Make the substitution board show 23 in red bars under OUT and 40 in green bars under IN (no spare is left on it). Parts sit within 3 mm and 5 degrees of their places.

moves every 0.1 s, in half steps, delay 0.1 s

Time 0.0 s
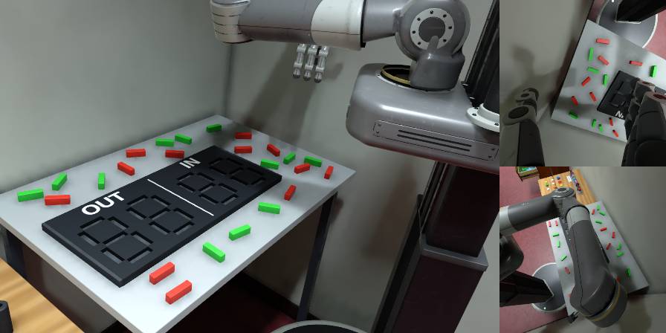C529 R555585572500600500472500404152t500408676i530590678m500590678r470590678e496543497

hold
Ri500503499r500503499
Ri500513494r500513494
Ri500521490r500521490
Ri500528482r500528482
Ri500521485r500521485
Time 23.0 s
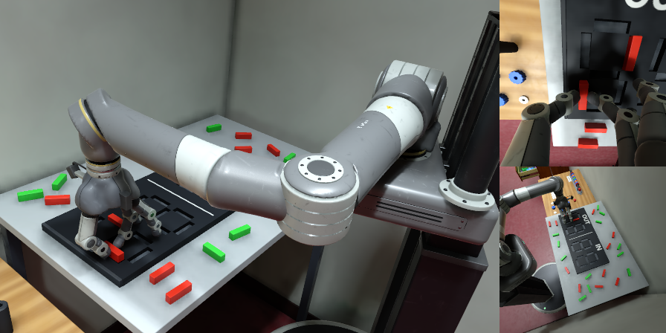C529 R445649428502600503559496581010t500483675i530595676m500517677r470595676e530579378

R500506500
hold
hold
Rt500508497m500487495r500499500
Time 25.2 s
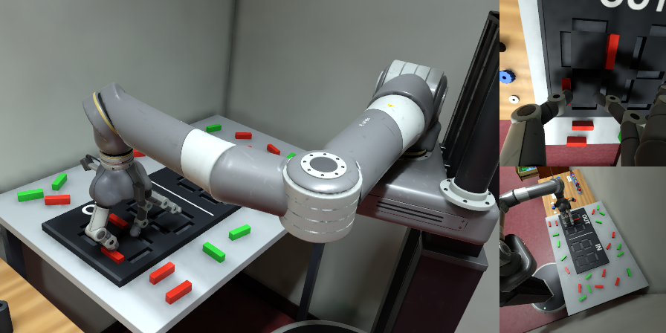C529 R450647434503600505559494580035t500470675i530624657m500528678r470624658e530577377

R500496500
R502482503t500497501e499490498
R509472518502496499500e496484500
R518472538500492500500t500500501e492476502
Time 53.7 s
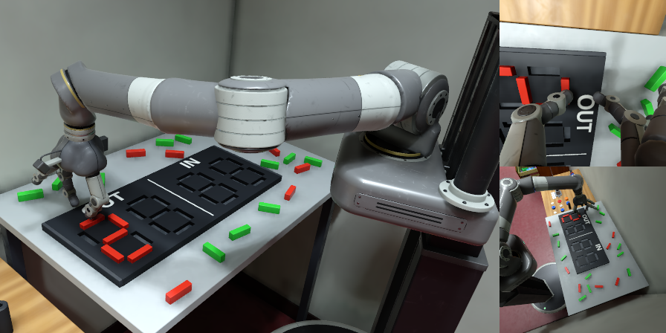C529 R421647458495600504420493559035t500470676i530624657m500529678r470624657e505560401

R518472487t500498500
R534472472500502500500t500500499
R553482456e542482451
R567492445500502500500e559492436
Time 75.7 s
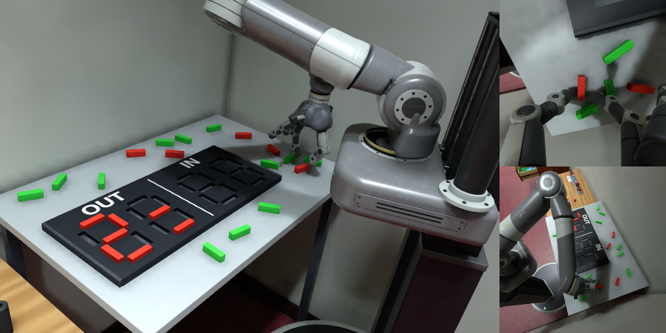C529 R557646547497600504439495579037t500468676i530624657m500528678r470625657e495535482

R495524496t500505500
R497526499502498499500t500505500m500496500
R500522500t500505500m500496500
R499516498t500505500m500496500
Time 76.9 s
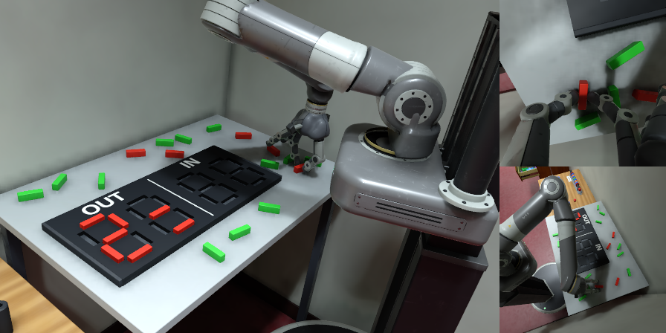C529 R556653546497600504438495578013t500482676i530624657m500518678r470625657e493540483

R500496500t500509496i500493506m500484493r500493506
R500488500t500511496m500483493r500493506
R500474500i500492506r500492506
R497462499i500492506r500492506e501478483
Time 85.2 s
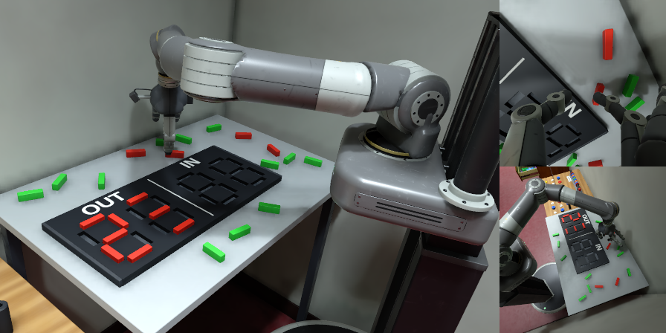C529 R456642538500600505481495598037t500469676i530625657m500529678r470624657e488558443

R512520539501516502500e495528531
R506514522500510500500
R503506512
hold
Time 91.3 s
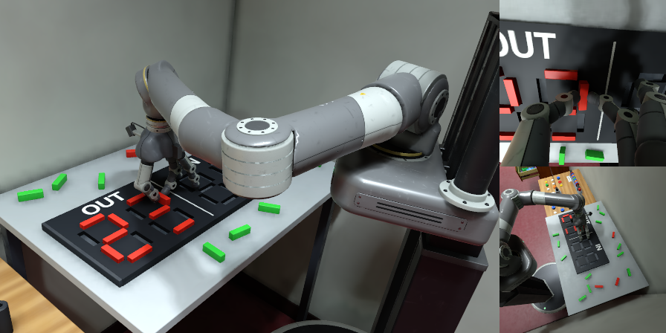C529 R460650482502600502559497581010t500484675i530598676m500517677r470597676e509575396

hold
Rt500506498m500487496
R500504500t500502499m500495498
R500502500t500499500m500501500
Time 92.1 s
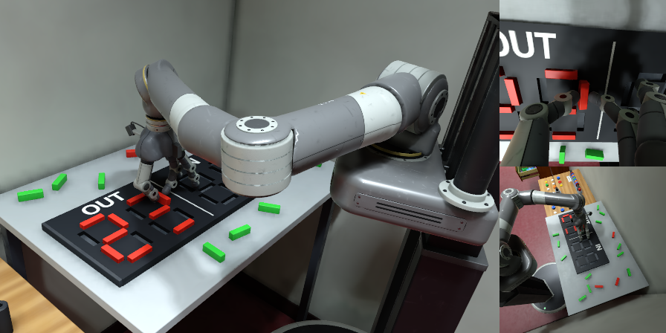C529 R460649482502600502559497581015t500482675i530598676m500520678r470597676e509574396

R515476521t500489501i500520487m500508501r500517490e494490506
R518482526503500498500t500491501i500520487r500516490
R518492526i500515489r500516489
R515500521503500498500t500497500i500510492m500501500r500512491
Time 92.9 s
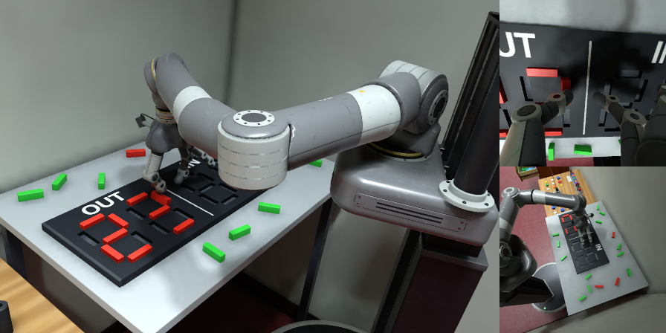C529 R465646489504600505559494580034t500471675i530624657m500529678r470623658e508572398

Rt500497501
Rt500497502
Rt500496502i500503497
hold
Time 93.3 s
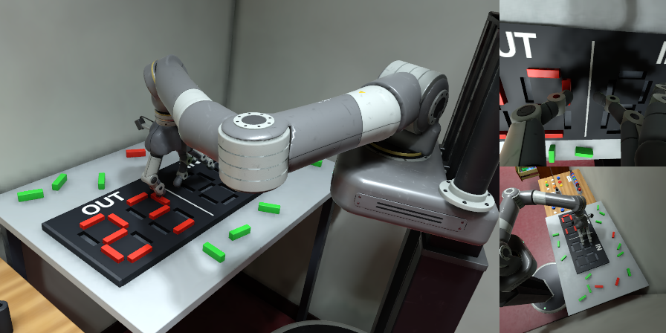C529 R464647488503600505559494580035t500471675i530621660m500529678r470624657e508573397

hold
R500496500t500496502
R502482503
R514474515502502499500t500498501
R528474530502504499500t500501499e489486513
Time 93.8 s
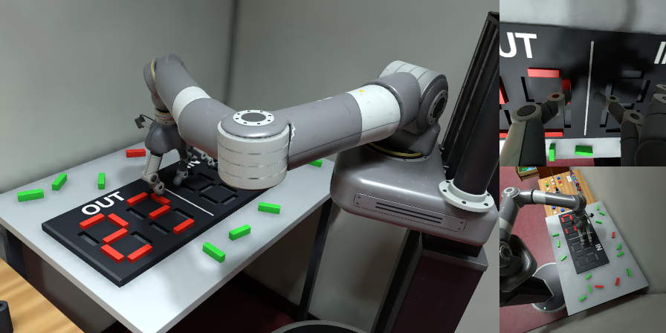C529 R464645488503600505559494580038t500467677i530622659m500529678r470624657e508572397

R543482551499506498500e481488523
R554492565500508500500e474490537
R561498573500510500500e471490541
R566500577500512500500e467490550
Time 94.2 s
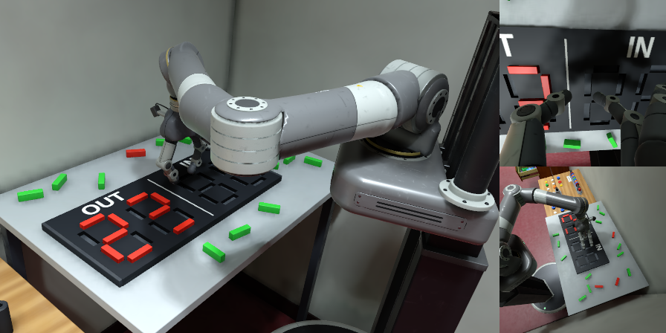C529 R473642499504600505563494578037t500468676i530622659m500529678r470624657e504569402

R565500580500510500500e465492559
R565500580500510500500e466494563
R566500577500510500500e465496566
R566500577500510500500e469496573
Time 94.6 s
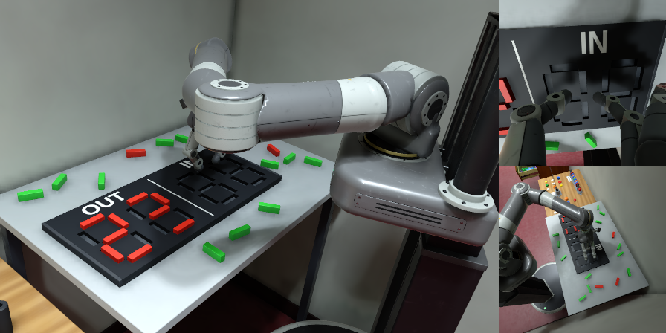C529 R488642516504600504569495572037t500469676i530622659m500529678r470624657e496566415

R567500579502512499500e472496580
R567502579502512499500e475496581
R566500577500510500500e478496586
R566498577500510500500e482500589
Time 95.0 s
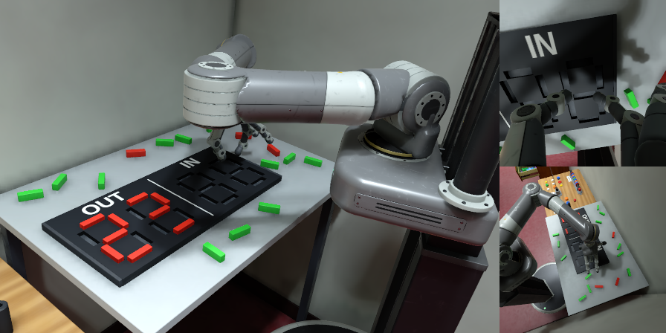C529 R502642533504600503575495566037t500469676i530622659m500529678r470624657e490565433

R567500579502510499500
R567500579502510499500
R566500577500510500500
R566502577500510500500e502506595
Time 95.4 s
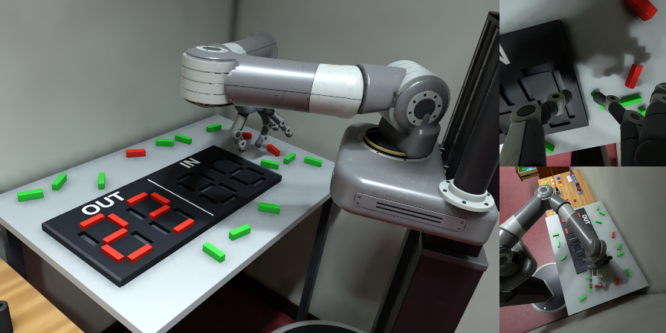C529 R517642551504600503579495560037t500469676i530622659m500529678r470624657e487564454

R561510573502510499500
R555516567503510501500
R543520551503508501500
R531520535
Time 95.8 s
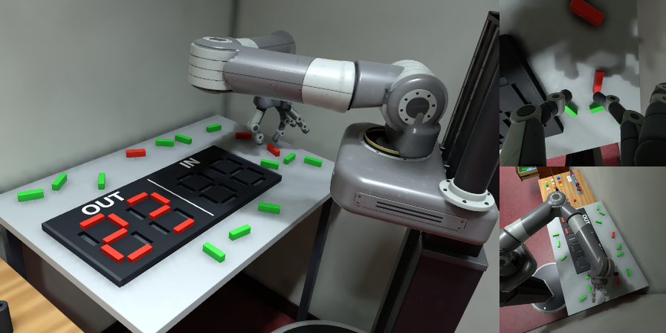C529 R531644567504600502584495554037t500469676i530622659m500529678r470624657e488565475

R516514518502502499500
R508506509
R505502504
hold
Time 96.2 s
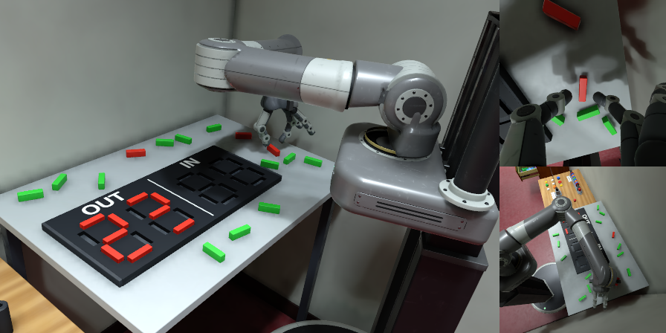C529 R535647572504600502585495552037t500469676i530622659m500529678r470624657e490567482

hold
hold
R500512500500502500500t500505500i500502498m500495500
R499522503
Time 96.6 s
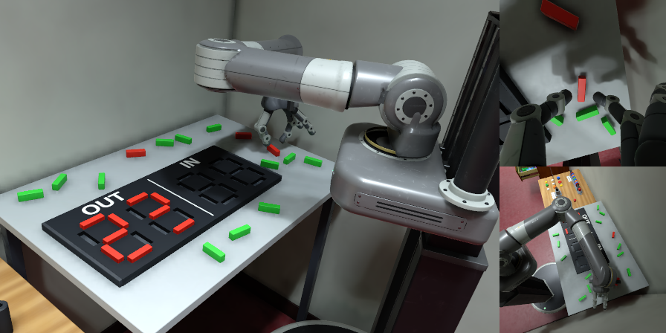C529 R536647572505600503585495552037t500469676i530622659m500529678r470624657e490567482

R499526503t500505500m500495500e502524503
R500522500t500505500m500495500e501526497
R500516500t500505500m500495500e501514502
R500508500t500505500m500495500e500502500
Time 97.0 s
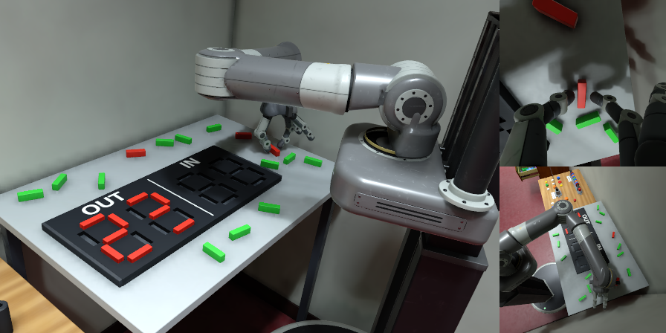C529 R536652573505600502585495552025t500474676i530621660m500523678r470624657e490572482

Rt500505500m500495500e501500502
R500500500t500505500m500495500
Rt500505500m500495500
Rt500505500m500495500
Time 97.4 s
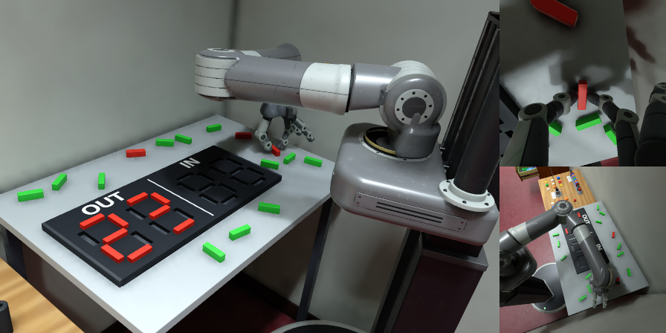C529 R536653573505600502585495552014t500480676i530621660m500517678r470624657e490572483

Rt500502499m500496498
Rt500506497i500500499m500490495r500497503
Rt500510495i500496503m500483492r500494505
R500496500i500493506m500483493r500493506
R500488500t500511496i500494505r500492506
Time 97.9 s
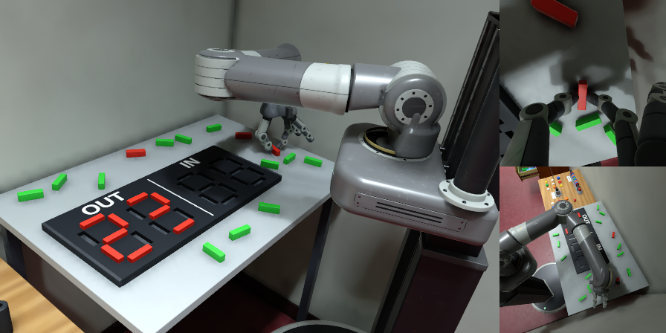C529 R536653573505600502585495552011t500481675i530618663m500515677r470622659e490572482

R500474500i500495503r500492506
R498462497i500496503r500492506
R490458480500498500500i500497502r500492505
R479460461500496500500r500492505e487474456
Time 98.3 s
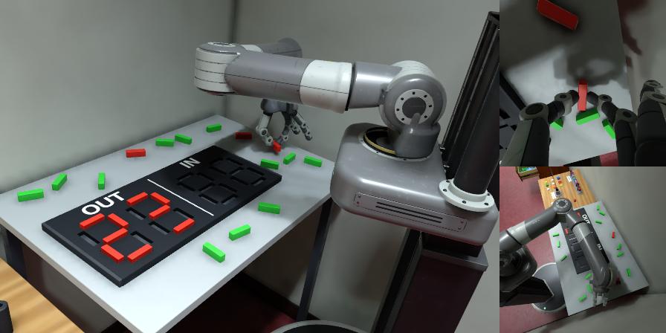C529 R535648572504600503585495552010t500482675i530608670m500515677r470613666e490568482

R464468440500494500500r500492505
R452480421498492501500i500499500r500492505
R447490410498490501500i500498501r500492505e490492396
R445498407497490499500i500497502r500492504e496502390
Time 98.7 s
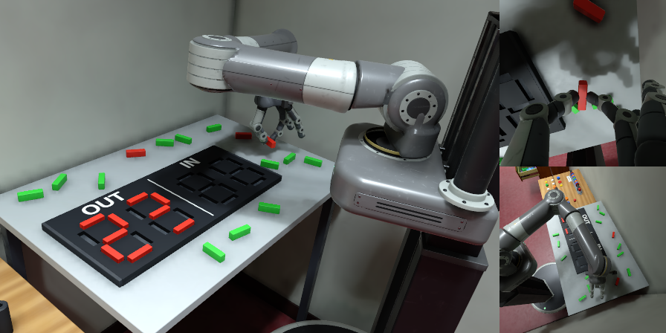C529 R528641560504600503583495555010t500482675i530608670m500515677r470604672e487562467

R444502405497490499500i500495503e504500392
R444502405498488501500e511498388
R445498407498488501500i500499501r500497501e518500391
R444500405498490501500i500499500
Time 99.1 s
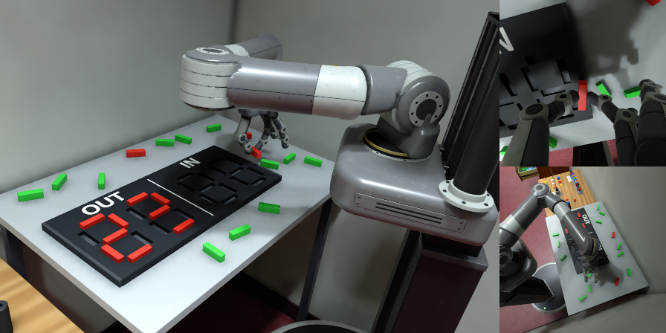C529 R516641539503600503578495562010t500482675i530603673m500515677r470596676e488563442

R444502405498490501500
R443500406497490502500i500502499
R444498408496490500500i500498501e541500407
R445500407497490499500e547512408
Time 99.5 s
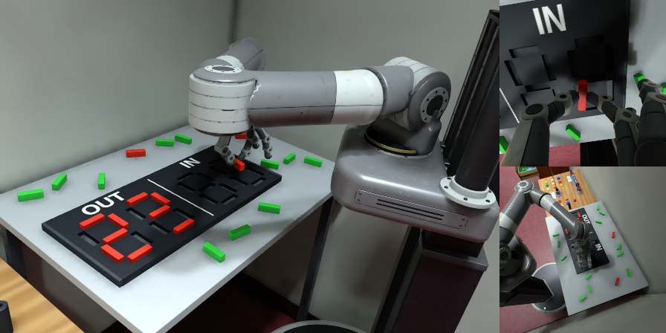C529 R503641518502600503573496568010t500482675i530603673m500515677r470594676e495563418

R445500407498488501500i500500499
R444500405498488501500i500500499
R444502405498490501500i500499500
R444502408498490501500i500495502e552508440
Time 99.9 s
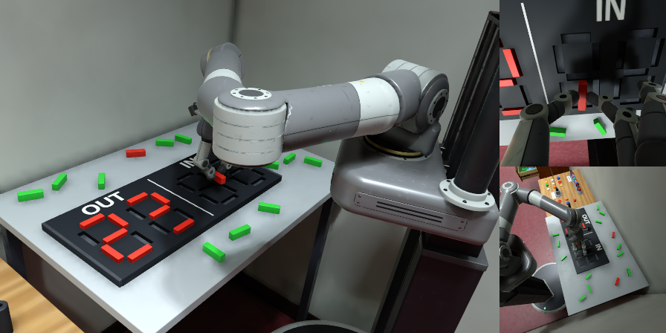C529 R491641497502600503567496574010t500482675i530602673m500515677r470594676e507565398

R447506413497490502500i500494503
R454514420498492501500
R464518438498494501500e533520470
R474520457498494501500e522522482
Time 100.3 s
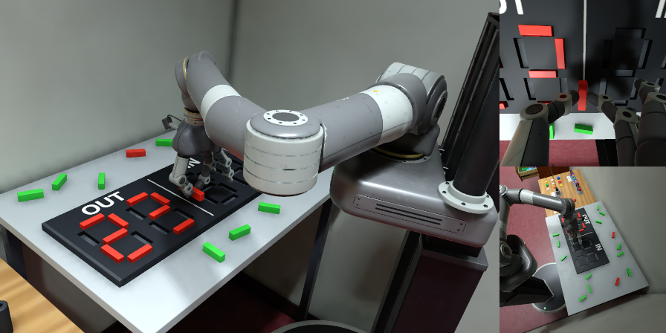C529 R479642478501600502562497579010t500482675i530596676m500515677r470594676e518568386

R484516477e509514495
R493508488e505506497
R497504495e502500499
Re500498500
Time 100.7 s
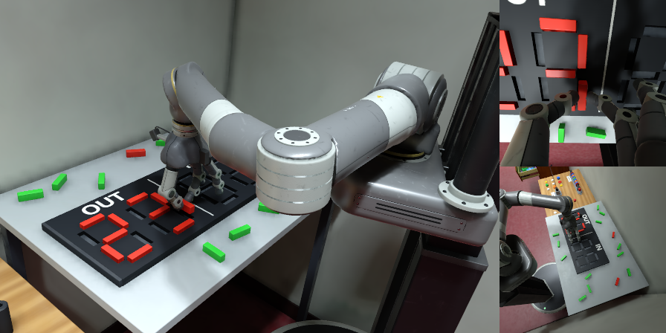C529 R475646471501600502560498580010t500482675i530595676m500515677r470594676e522571383

R501500502
hold
hold
hold
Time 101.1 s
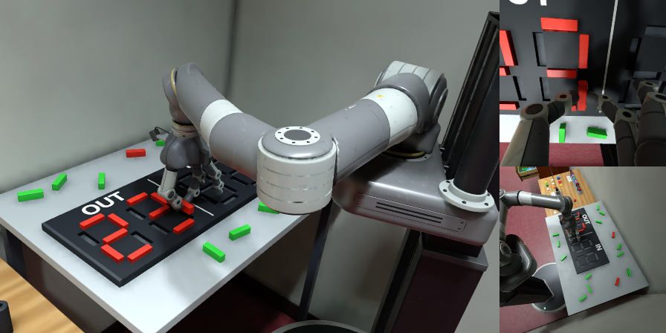C529 R475646471501600502560498580010t500482675i530595676m500515677r470594676e522571383

R500508500501498497500
R499514498502498496500
R499514498
R502510499
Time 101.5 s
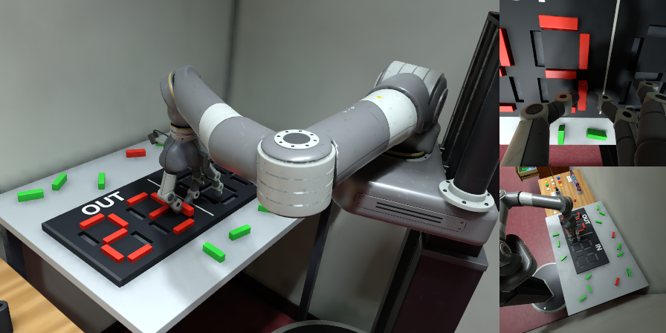C529 R475648470503600503559496581010t500482675i530595676m500515677r470594676e522572383

R502508499
R500508500
R500506500
R501504502
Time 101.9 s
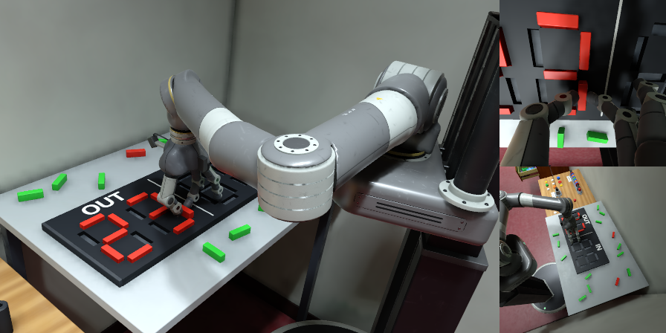C529 R475649470503600503559496581010t500482675i530595676m500515677r470594676e522574383

R500504500
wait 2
Rt500508497i500499500m500487495
R500500500t500503499i500499500m500496499
R500498500t500499500i500501500m500501500
R501494502t500498500i500501500m500502500e500502500
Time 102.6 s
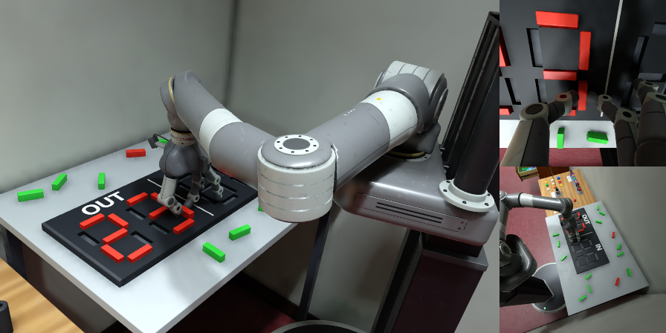C529 R475650470503600503559496581011t500482675i530594676m500516678r470594676e522574383

R504482507t500497500m500503500e497494502
R507472512t500496500m500504500
R515474521t500489500i500514492m500511500r500514493
R519482528503500498500t500491500i500520488r500517491
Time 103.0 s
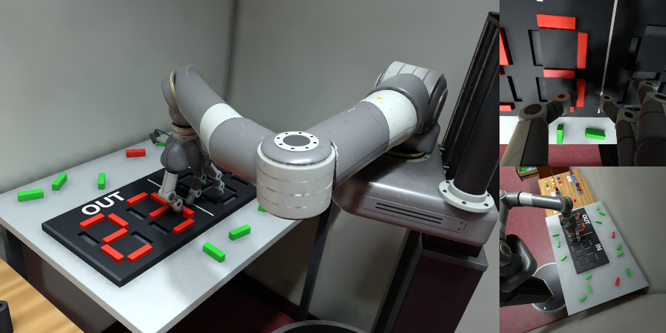C529 R476646471502600503559496581017t500479676i530596676m500519678r470594676e522572383

R518492526i500521487r500521488
R514500519503500498500t500496500i500516489r500518488
R508510509i500511491r500514490
R500518500i500507494r500508493
